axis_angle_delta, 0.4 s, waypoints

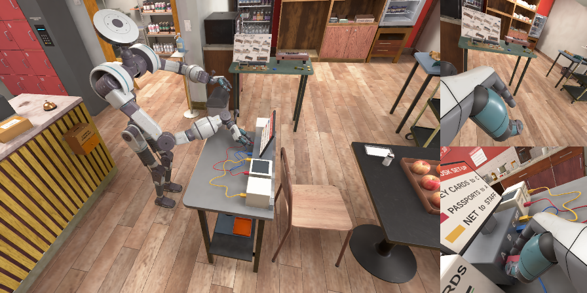R 866 -109 65, 84 1 -55, -1 -100 -3, 5, tips 22 41 153, 24 77 155, 9 56 78. L 615 420 196, 74 -6 -67, -9 -100 0, 17, tips 21 -32 153, 23 -84 155, 9 -54 92. Base. Camera 970 -1266 1023, -21 73 -65, 97 22 -6

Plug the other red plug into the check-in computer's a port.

right position: -0.5 -0.1 1.5; rotation: -0.93 0.38 0.00 1.0; gripper: 0.7; thumb: 0.0 -0.2 0.0; index: 0.0 0.2 0.0; middle: 0.0 0.0 0.1
left position: 0.1 0.1 0.0; gripper: 1.6; thumb: 0.0 0.0 0.0; index: 0.0 0.0 0.0; middle: 0.0 0.1 -0.1
base: 0.0 0.0 0.0
